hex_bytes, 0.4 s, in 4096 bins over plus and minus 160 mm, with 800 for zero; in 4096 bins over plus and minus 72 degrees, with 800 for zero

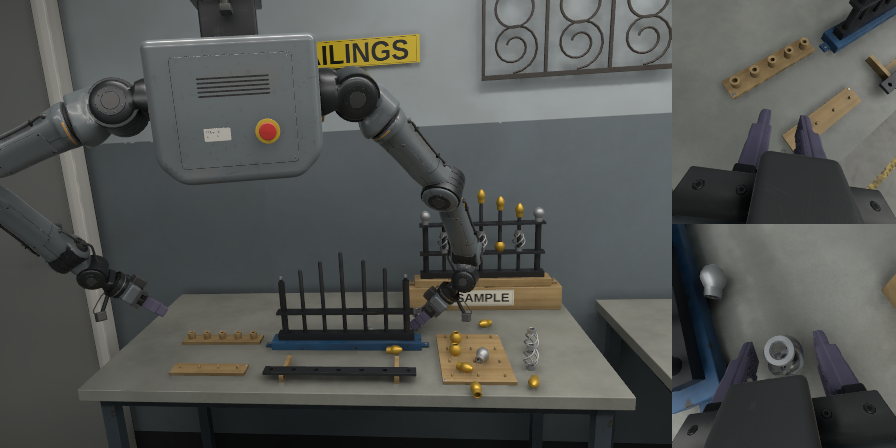R 210 675 1455, -65 71 27, 38 0 93, 63. L -523 530 1310, 56 70 44, 62 0 -79, 29. Base. Camera 1468, -1 24 97, 100 6 0

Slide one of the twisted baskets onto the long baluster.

7FC7FD7FE800800800CD2800800800800800800B06800800800
